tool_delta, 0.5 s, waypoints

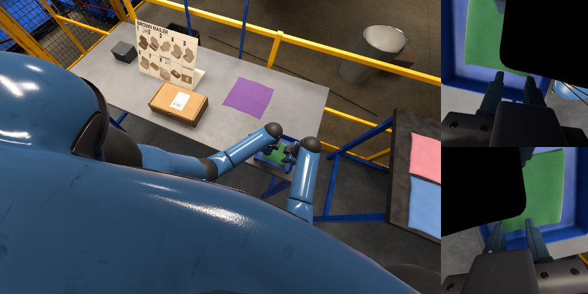R 332 822 299, -6 99 16, 42 -12 90, 34. L 244 822 340, 16 99 6, -42 12 -90, 34. Base. Camera 896, 0 92 40, 100 0 0

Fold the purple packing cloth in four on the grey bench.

R513525461509500501500 L486475458490500499500 B500500500
